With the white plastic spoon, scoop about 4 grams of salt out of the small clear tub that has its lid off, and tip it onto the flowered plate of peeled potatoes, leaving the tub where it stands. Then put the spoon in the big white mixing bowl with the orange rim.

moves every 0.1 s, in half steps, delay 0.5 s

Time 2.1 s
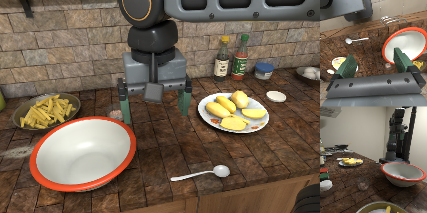C534 R498560336500600500402500478094e570507291

hold
R504504503500496500500
R506508508497488499491
R514516515497474499500
R522526522495460498482
R532536529494446496500
R539544534493436495476
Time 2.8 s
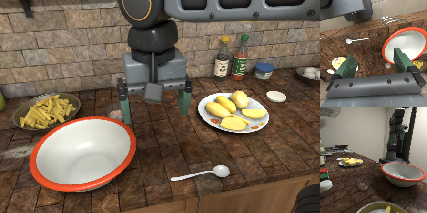C534 R498560336500600500402500478094e570507291

R544550534493430495500
R549552531495428494485
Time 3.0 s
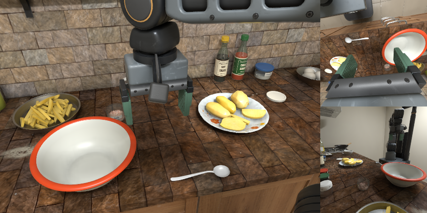C534 R499561337500600499404500473094e570507291

R552554528496428491500
R555554526496430491491
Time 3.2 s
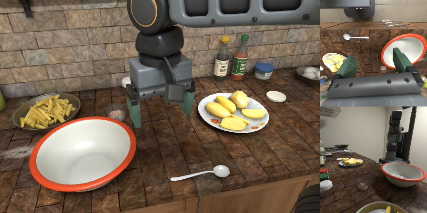C534 R502565340501600497410500457086e570507291

R557558525496430491500
R558564522498432492491
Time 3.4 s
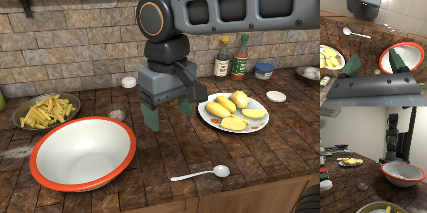C534 R506570343504600495422500437068e569507291

R554576518500438491500
R548588516501448493491
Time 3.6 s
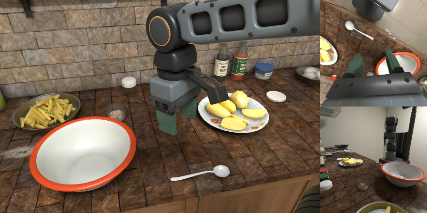C534 R511575347507600494441500419058e568507292

R538594512500462496500
R524592508501476497500
